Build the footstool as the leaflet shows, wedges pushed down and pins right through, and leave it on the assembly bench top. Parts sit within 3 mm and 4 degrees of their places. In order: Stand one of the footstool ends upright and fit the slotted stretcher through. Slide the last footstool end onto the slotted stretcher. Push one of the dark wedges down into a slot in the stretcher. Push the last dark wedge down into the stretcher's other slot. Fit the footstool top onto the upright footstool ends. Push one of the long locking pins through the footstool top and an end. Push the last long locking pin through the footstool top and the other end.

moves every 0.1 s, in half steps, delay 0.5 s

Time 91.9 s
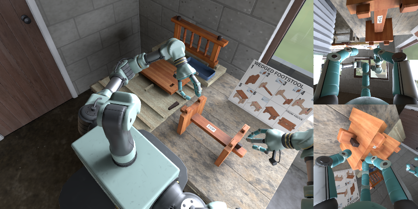C552 R611691353457579543444439556023t500457647i507504647m493503647e612656262 L549671398542564436553540575044t500530647i526485647m474485646e462666432

R437486559473496469500
R435500559473496471500
R434510562476496473500
R432518562476496475500
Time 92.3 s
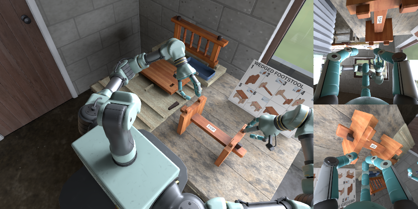C552 R604682359470591530434458562017t500471647i509505647m491505647e613645273 L549671398542564436553540575044t500530647i526485647m474485646e462666432

R432524564478496476500
R432530562479496478500
R437532557481496480500
R453526539486498485500
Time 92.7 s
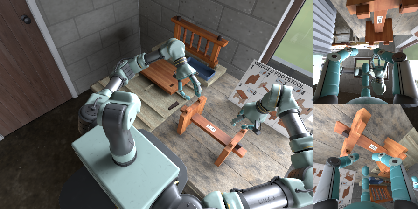C552 R595682368484598515428478566037t500473647i523513647m477513647e609637290 L549671399542564436553540575044t500530647i526485647m474485646e462666432

hold
R489504506
hold
hold
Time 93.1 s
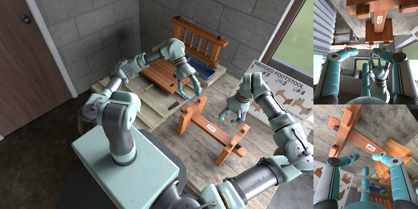C552 R585686378496600503425495565037t500473647i523514647m477513647e603634307 L549671399542564436553540575044t500530647i526485647m474485646e462666432

hold
hold
hold
hold
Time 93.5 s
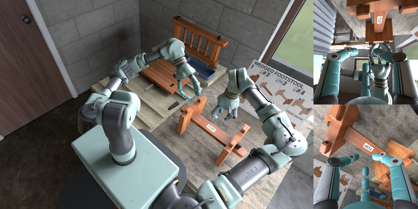C552 R582688381500600500424500565037t500473647i523514647m477513647e600633312 L549671399542564436553540575044t500530647i526485647m474485646e462666432

R501498496
hold
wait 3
B500502500
B500509499
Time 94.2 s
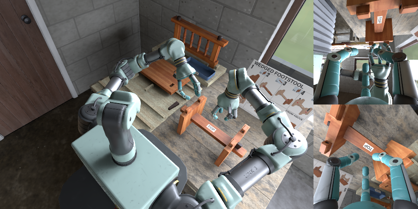C552 R582688381500600500424500565037t500473647i523514647m477513647e600633312 L549671399542564436553540575044t500530647i526485647m474485646e462666432

B500518497
B500528495
B500538494
B501546493
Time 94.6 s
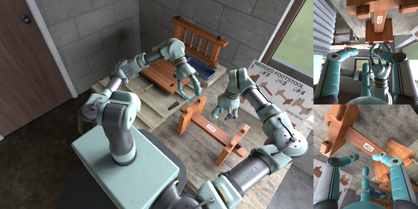C552 R583688380500600500424500565037t500473647i523514647m477513647e600633312 L549671399542564436553540575044t500530647i526485647m474485646e462666432

B501553492
B501558491
B500563491
B501565490
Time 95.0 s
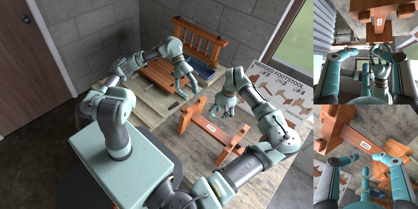C552 R577688386500600500425500566037t500473647i523514647m477513647e592633318 L543671404541564435554540574044t500530647i526485647m474485646e456666439

B501567490
B501567490
B500565490
B501562490
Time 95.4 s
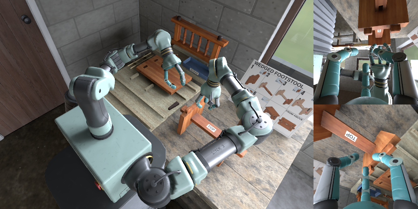C552 R562688401500600500427500568037t500473647i523514647m477513647e577633332 L529671420539564434556540573044t500530647i526485647m474485646e443666457

B501558491
B501552492
B500544493
B500536495
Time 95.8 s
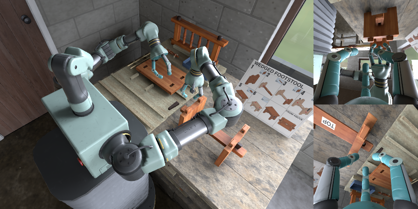C552 R545688419500600500429500570037t500473647i523514647m477513647e558633349 L513671439538564433558540571044t500530647i526485647m474485646e428666477

B500527496
B500518497
hold
hold
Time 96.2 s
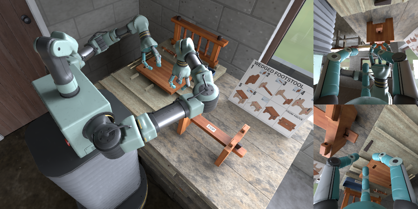C552 R533688433500600499431501572037t500473647i523514647m477513647e544633362 L501671454536564432560540569044t500530647i526485647m474485646e418666494

hold
hold
hold
hold
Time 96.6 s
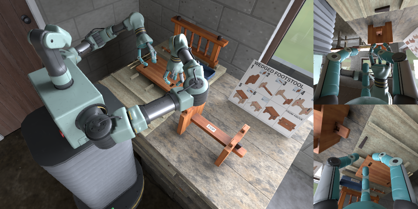C552 R528688438500600499431501573037t500473647i523514647m477513647e539633367 L496671459536564432561540569044t500530647i526485647m474485646e414666500

hold
hold
hold
hold
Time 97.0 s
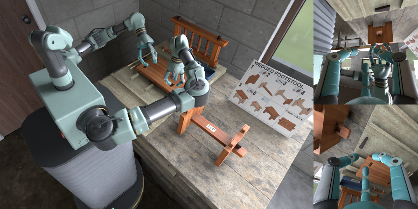C552 R529688437500600500431500573037t500473647i523514647m477513647e539633368 L497671458535564432561540569044t500530647i526485647m474485646e413666500

R499502496 L499502496
R499514496e499520504 L499514496e504516499
R498532498e499538504 L498532498e504534499
R500552498e499554504 L498550498e504552499
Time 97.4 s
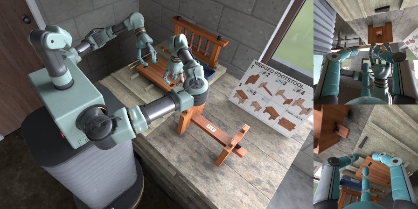C552 R528688438500600500431500572037t500473647i523514647m477513647e539633368 L497671459535564432561540569044t500530647i526485647m474485646e413666500

R500560498e499562504 L500558498e504560499
R500556498e499560504 L500556498e506560499
R499542496e497550505 L499542496e506548499
R497522497
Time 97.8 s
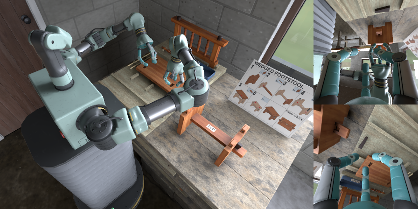C552 R528690437500600500431500573037t500473647i523514647m477513647e539635368 L497673459535564432561540569044t500530647i526485647m474485646e413667500

hold
hold
hold
hold
